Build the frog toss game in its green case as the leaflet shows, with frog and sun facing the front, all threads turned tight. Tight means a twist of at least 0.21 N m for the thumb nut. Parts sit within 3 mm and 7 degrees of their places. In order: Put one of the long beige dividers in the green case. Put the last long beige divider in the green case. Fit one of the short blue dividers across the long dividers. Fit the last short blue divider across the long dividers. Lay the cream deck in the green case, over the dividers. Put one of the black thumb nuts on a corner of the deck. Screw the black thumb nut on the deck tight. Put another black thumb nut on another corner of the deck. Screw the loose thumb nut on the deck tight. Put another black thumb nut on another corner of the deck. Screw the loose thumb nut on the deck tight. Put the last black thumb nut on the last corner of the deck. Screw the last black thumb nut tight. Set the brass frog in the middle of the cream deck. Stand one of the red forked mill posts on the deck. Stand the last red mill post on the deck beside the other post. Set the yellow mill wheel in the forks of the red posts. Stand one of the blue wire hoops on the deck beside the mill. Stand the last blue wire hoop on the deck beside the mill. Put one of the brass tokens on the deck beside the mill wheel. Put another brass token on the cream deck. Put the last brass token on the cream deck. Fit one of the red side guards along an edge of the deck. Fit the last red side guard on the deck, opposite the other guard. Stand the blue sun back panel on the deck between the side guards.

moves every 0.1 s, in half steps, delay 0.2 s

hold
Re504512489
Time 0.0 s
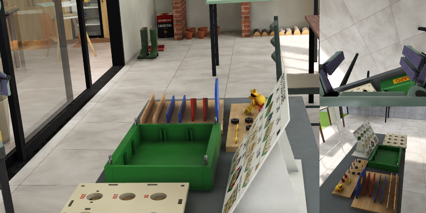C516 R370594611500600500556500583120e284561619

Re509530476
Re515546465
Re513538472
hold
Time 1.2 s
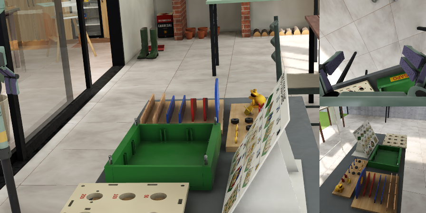C516 R376594611500600500554500584120e294569611

B562510550
B566510553
B567510554
B565510552
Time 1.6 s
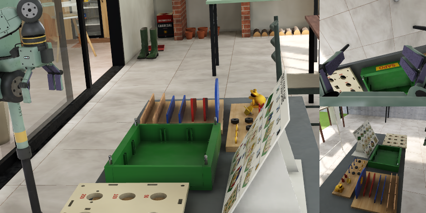C516 R414594614500600500541500591120e327569603

B561510549
B555509545
B548507539
B537505530
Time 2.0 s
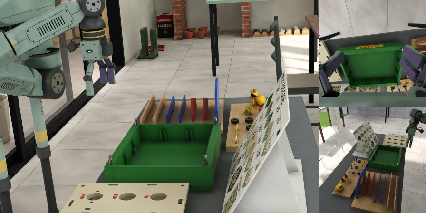C516 R449594622500600500528500596120e369569599

B526503521
B514502512
hold
hold
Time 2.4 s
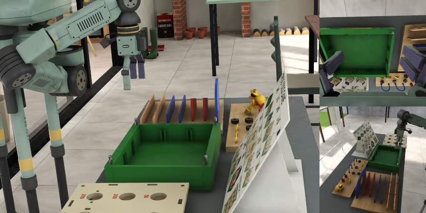C516 R473594630499600500519500598120e396568600

hold
hold
hold
hold
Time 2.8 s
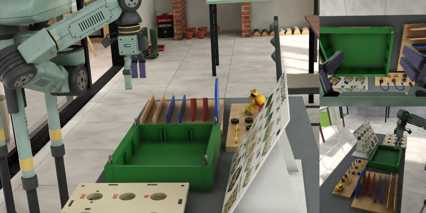C516 R474594631500600500519500598120e397569601

R500506515500508500460
R502512534500518500460
R504518556500526500460
R505522568500534500460
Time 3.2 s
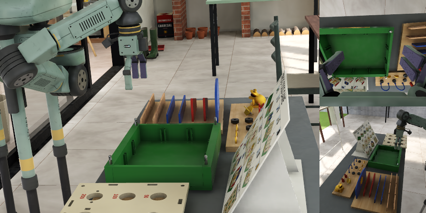C516 R474595633500600500522500597119e397568601

R505526577500538500460e524478504
R505526577502538499460e533486500
R505526577502538499460e544494495
R505526577502538499460e558502493
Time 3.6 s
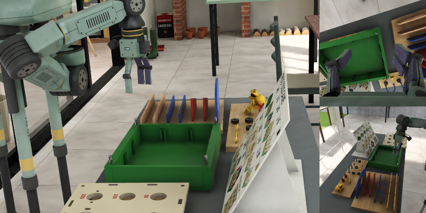C516 R475600648500600499545501589089e400562602

R505524577502538499460e560498497
R506524574502538499460e561492503
R504524575502538499465e570496503
R505526577502538499500e579500505
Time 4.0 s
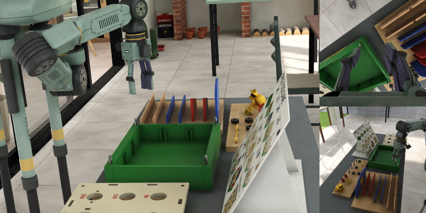C516 R476605664500600500568500573052e411561602

R505526579502538499500e587500508
R505526577501538502500e593500515
R505524577503540501500e593502521
R506526574502540499500e593504525
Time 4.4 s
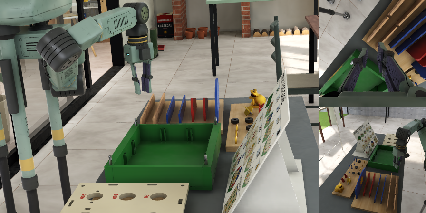C516 R477610680500600500586500552022e427560603

R505526577502538499500e595504534
R504526575502538499500e595508540
R505528579502538499500e604518549
R505534579502538499500e609530556
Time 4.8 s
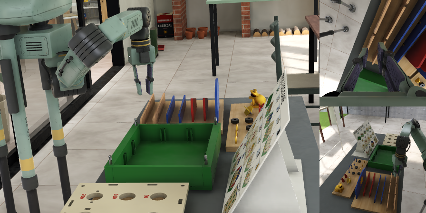C516 R478616696500600500597500526022e448560610

R504540566500538500500e591532550
R502540547500538500500e565530536
R500536524502528499500e537530518
R500530509502518499500e520526504
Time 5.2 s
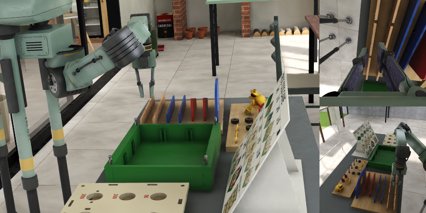C516 R479623711499600499600501499022e469564621

R501516502e506514499
Re502506499
hold
hold
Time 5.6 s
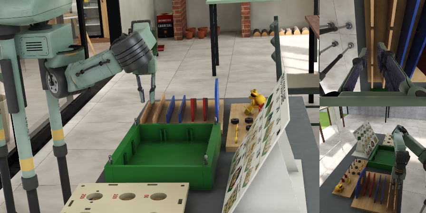C516 R479629713500600500599500487022e475569623

R500516500
R499532498
R499540498
R497538499
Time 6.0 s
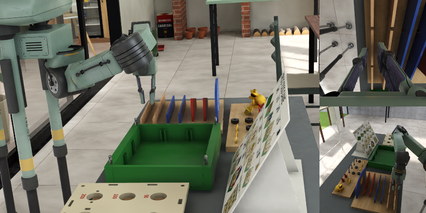C516 R479631714500600500599500488022e475569623

R498532501
R500524500
R500512500
hold
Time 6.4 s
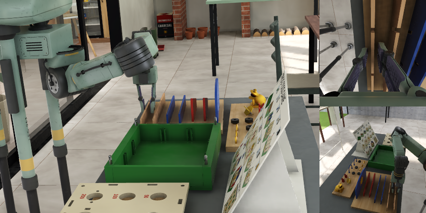C516 R479638713500600500599500488022e476572623

hold
R500498500500500500478
hold
hold
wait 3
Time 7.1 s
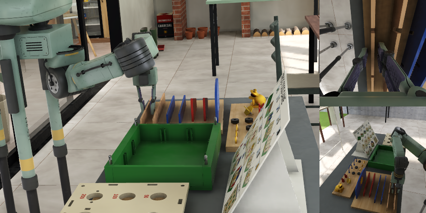C516 R478639713500600500599500488022e476573623

hold
hold
hold
hold
